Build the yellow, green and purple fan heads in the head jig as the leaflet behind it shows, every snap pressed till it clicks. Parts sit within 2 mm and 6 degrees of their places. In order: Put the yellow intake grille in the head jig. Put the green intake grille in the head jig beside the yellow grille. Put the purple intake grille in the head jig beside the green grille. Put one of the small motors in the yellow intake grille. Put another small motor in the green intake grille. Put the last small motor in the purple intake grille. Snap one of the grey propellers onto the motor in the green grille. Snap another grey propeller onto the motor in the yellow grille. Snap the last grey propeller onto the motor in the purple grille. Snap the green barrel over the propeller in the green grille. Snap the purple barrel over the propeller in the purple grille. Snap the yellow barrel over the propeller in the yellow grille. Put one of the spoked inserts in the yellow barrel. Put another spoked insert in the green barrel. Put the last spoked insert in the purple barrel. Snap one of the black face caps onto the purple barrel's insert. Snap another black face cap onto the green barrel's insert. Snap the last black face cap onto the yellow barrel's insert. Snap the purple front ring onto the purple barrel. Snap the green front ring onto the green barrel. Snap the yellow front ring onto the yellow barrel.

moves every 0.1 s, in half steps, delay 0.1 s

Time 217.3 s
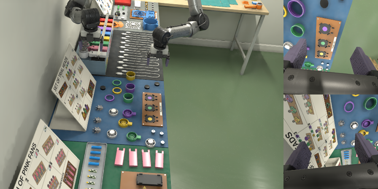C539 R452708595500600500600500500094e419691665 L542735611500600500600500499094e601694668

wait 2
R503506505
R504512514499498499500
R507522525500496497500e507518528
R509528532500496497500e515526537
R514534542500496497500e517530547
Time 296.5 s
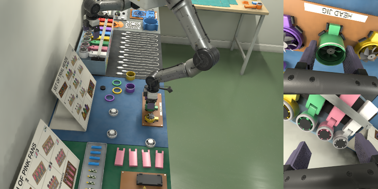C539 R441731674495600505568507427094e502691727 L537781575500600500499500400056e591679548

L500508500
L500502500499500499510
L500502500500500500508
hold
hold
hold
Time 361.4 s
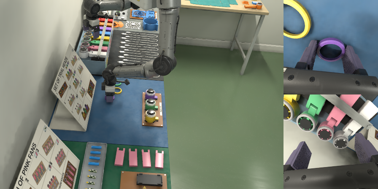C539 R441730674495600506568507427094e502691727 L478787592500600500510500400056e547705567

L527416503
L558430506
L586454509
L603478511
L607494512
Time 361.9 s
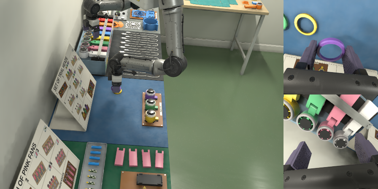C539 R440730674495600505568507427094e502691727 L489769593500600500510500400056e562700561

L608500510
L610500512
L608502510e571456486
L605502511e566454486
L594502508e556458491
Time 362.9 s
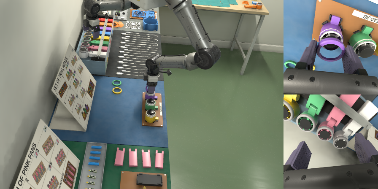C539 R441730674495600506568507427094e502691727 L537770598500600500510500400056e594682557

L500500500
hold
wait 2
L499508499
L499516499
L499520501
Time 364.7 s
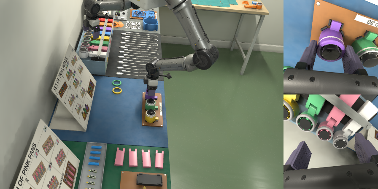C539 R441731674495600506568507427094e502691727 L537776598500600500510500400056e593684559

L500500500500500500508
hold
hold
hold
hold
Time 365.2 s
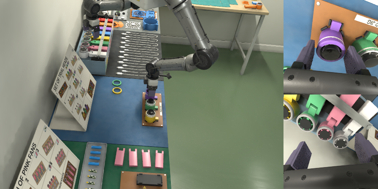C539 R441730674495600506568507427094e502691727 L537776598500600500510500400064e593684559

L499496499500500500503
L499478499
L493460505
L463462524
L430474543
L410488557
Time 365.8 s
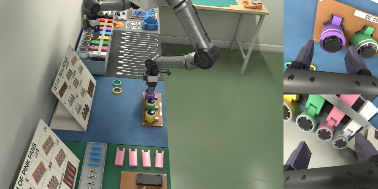C539 R441730673495600505568507427094e502691727 L534769599500600500510500400067e593684559

L409496558e437560551
L408500555e428558551
L407500554e425552554
L407500557e424546558
L410502557e421540559
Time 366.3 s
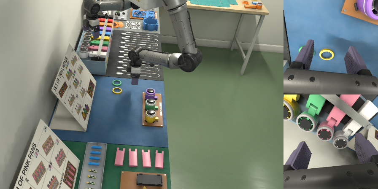C539 R441730674495600506568507427094e502691727 L507768616500600500510500400067e572701576

L413512554e418534556
L419528549e420528552
L441548536
L466560521
L486552509
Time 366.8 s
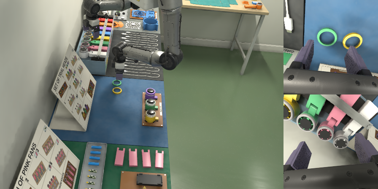C539 R440730674495600506568508427094e502691727 L487774628500600500510500400067e556707587

L496536502
L500518500
hold
hold
L500510500
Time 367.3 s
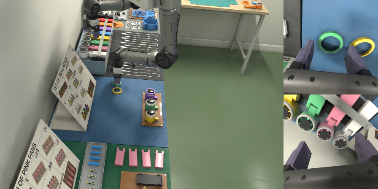C539 R441730674495600506568507427094e502691727 L486782629500600500510500400067e552708589

L500520500
L500524500
L500522500
L500518500
L500512500
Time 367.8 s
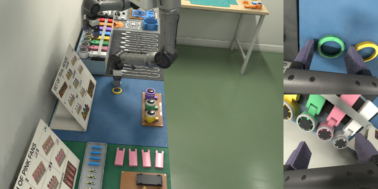C539 R441730674495600506568507427094e502691727 L486787629500600500510500400067e550708590

L500506500
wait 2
L500500500500500500460
L500500500500500500460
L501500499500500500460
hold
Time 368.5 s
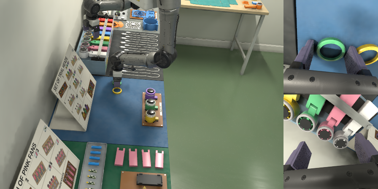C539 R441730674495600506568507427094e502691727 L486789629500600500510500400067e550708591

L500500500500500500460
L500500500500500500460
L500496500500500500490
L501478501500500500490
L503454500500500500490
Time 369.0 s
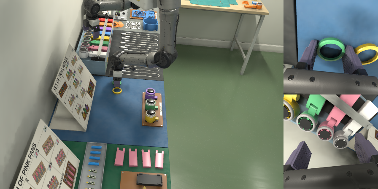C539 R441730674495600506568507427094e502691727 L486788629500600500510500400056e550708591

L509426490
L520412478e539490465
L543430455e552484450
L563458435e566478438
L573482423e571470432
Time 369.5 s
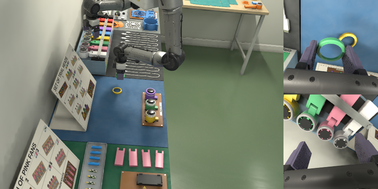C539 R440730674495600506568507427094e502691727 L492770622499600500510500400056e559706583

L577494419e571462432
L577500419e568456432
L577502419e565452432
L577500419e561446434
L576500420e557440436
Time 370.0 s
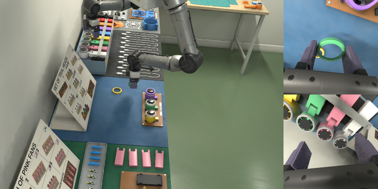C539 R441730674495600505568507427094e502691727 L513768601500600500510500400056e578695565

L576500420
L575500422
L568502429
L559506440
L540510458
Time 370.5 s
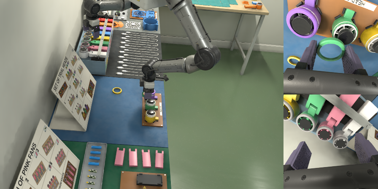C539 R441730674495600505568507427094e502691727 L532768580500600500510500400056e592679549

L524510473
L511508488
hold
hold
hold
L499506501
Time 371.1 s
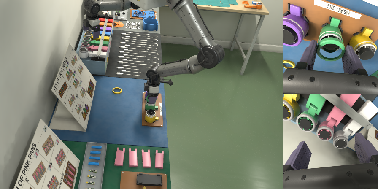C539 R441730674495600506568507427094e502691727 L537770575500600500510500400056e595674546

L499514501
L499520501
L500518500
L501514499
L500512500
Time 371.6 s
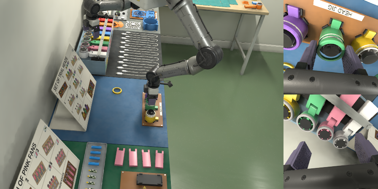C539 R441730674495600506568507427094e502691727 L537774576500600500510500400056e594676547

L500510500
L500508500
L500512500
L500516500
hold
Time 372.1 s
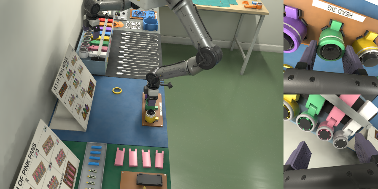C539 R441730674495600505568507427094e502691727 L537775575500600500510500400056e593676548

hold
hold
L500506500
L500502500499500499510
L500500500499500499508
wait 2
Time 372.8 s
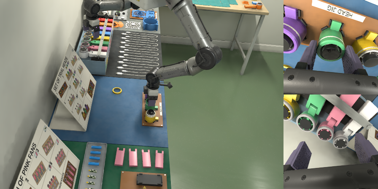C539 R441730674495600506568507427094e502691727 L537776575500600500510500400055e593677548

hold
hold
L500496500500500500507
L499478501
L492460506
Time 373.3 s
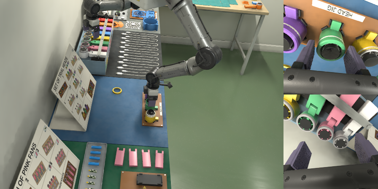C539 R441730674495600506568507427094e502691727 L537775576500600500510500400064e593677548

L465462525500502500500
L434474548500504500500
L413488562500504500500e452560533
L410496562500504500500
L412500561500504500500
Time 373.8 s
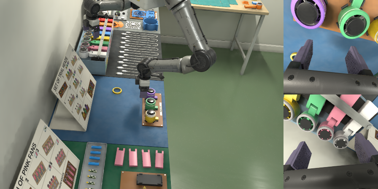C539 R440730674495600506568507427094e502691727 L520768587500600500507500400071e585686553

L412500561500504500500
L410500562500504500500
L412502561500504500500
L414514560501504501500
L423528554501504501500
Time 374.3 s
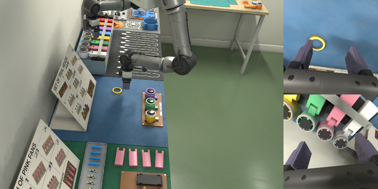C539 R440730674495600506568508427094e502691727 L498768602500600500503500400071e570699565

L443548540500504500500
L466560523500504500500e451516526
L486554509
L496536502500502500500
L500516500
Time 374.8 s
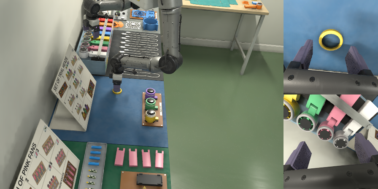C539 R440730674495600506568507427094e502691727 L487781610500600500500500400071e555705574

hold
L501500499
hold
hold
hold
L500510500
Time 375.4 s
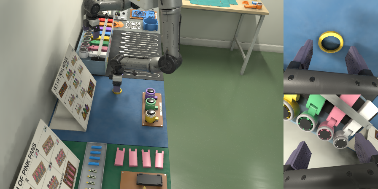C539 R441730674495600506568507427094e502691727 L487782610500600500500500400071e554705575

L501520501
L501524501
L500524500
L500520500
L500512500
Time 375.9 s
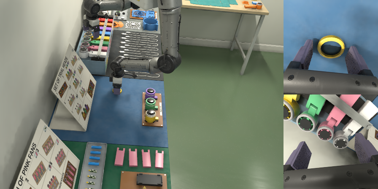C539 R441730674495600506568507427094e502691727 L488787610500600500500500400071e553706576

L500506500
hold
hold
L500500500500500500460
L500500500500500500460
L500500500500500500460
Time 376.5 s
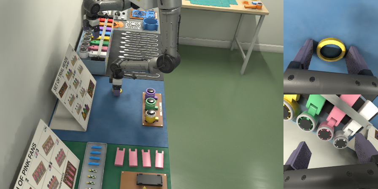C539 R441730674495600506568507427094e502691727 L487789610500600500500500400071e553706577

hold
L500500500500500500460
L500500500500500500490
L500496500500500500490
L500476500500500500490
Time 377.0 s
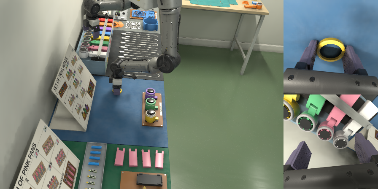C539 R441730674495600506568507427094e502691727 L487789610500600500500500400056e553706577

L503452497
L509426490
L521412476
L542428452e552474442
L559458430
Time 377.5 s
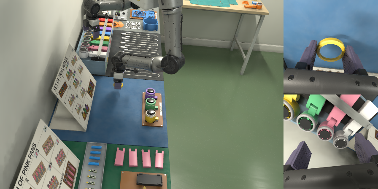C539 R440730674495600506568507427094e502691727 L490774608500600500500500400056e559704572

L571482416
L573494415
L573500415
L573500415
L576502415
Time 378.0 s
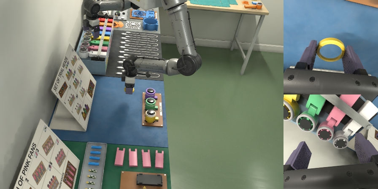C539 R440730674495600505568507427094e502691727 L509768584500600500500500400056e579688551

L574500413
L573500415
L571500416
L566502425
L557504436
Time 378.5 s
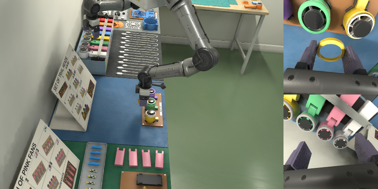C539 R441730674495600505568507427094e502691727 L527768564500600500500500400056e589674540

L538508454
L522512472
L511508488
hold
hold
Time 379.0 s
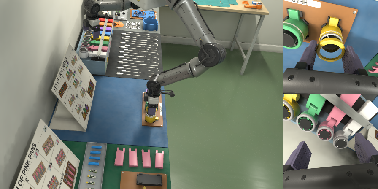C539 R441730674495600506568507427094e502691727 L537770553500600500500500400056e592666536

hold
L499510501
L500518500
L500520500
L500518500
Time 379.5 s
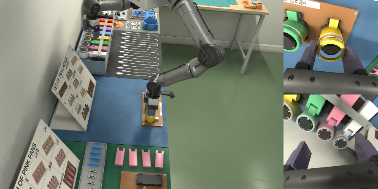C539 R441730674495600506568507427094e502691727 L537772553500600500500500400056e592667536

L500516500
L500512500
L499510499
L499510499
L499512499e493506499
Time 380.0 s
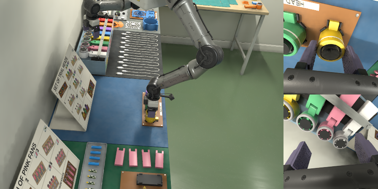C539 R441730674495600506568507427094e502691727 L537775553500600500500500400056e591670538

L500516500e492508501
hold
L500514500
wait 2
L500508500
L500502500500500500510
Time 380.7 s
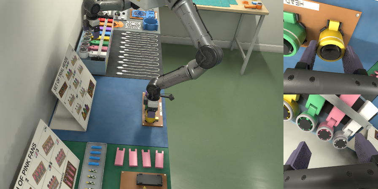C539 R441731674495600506568507427094e502691727 L537776553500600500500500400056e590670537

L500502500500500500508
hold
hold
hold
hold
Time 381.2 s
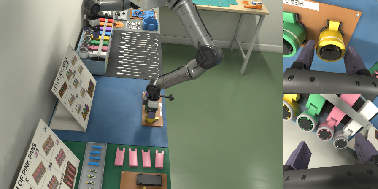C539 R441730674495600506568507427094e502691727 L537776553500600500500500400064e590670537

L500496500500500500530
L500480500
L501460499
L504436498
L507420501
L518414500
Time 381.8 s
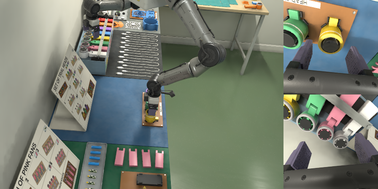C539 R440730674495600506568507427094e502691727 L537768553500600500500500400076e593664534

L535418499
L545434500
L545452500
L535470499
L524482500
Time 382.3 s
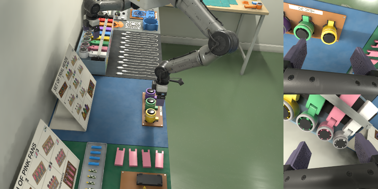C539 R441730674495600505568507427094e502691727 L546748553500600500500500400094e598645527

L513492501
hold
L500500500
hold
hold
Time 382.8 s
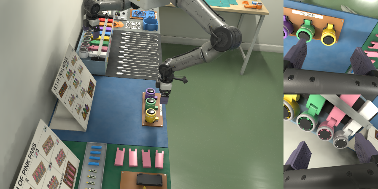C539 R441730674495600506568507427094e502691727 L549746553500600500500500400094e599640526

hold
hold
hold
hold
hold
